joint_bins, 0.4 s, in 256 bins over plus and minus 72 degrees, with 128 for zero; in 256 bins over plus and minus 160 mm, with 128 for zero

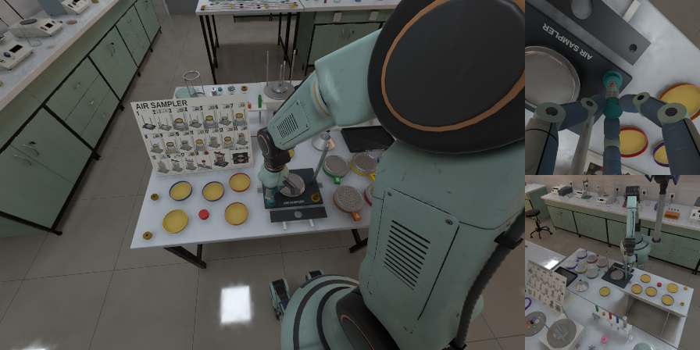R joints -15 13 126 -4 33 -72, 352 95 104, 0 0 -100, 1 100 0, 16, tips 0 -16 146, 14 8 146, -14 7 146. Torso joints 271. Base. Head -12 56. Camera 43 195 679, 55 -12 -83, -21 -98 0

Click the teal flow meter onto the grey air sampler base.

128 128 128 128 128 128 47 128 122 128 133 130 128 123 130 128 128 128 128 128 128 128
